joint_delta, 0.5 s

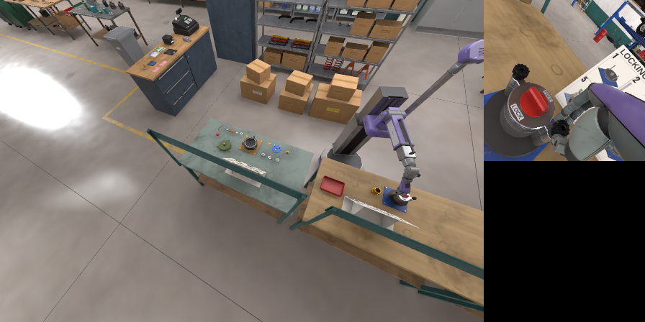R joints -2 89 88 2 -53 -5, 726 39 149, -1 -1 -100, 100 9 -1, 19, tips 15 30 121, 24 64 122, 6 65 123, -8 28 68, -16 30 58. Torso joints 711. Base. Camera 1361 -1116 1626, -45 -16 -88, -17 98 -9

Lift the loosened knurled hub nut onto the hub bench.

R551500523724426115485t501523490i498489497m499486495r500501495l500500500 B500500500
